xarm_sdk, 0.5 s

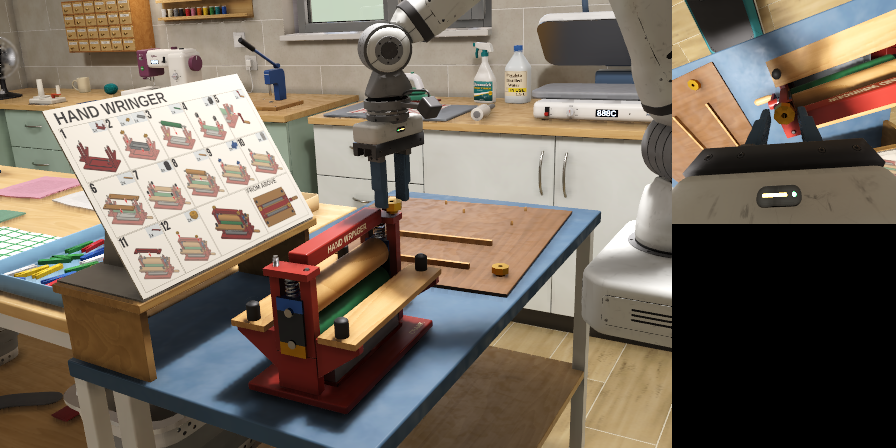R 420 325 222, -1 0 -100, 18 98 -1, 38. Base. Camera -148 1259 528, 56 -77 -30, -82 -57 -6
arm.set_servo_cartesian([420.2, 325.3, 221.6, -179.7, -0.4, 169.8])
arm.set_gripper_position(297)
base.move(0.0, 0.0, 0.0)

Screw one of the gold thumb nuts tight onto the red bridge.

arm.set_servo_cartesian([420.4, 325.0, 221.3, -180.1, -0.2, 206.9])
arm.set_gripper_position(257)
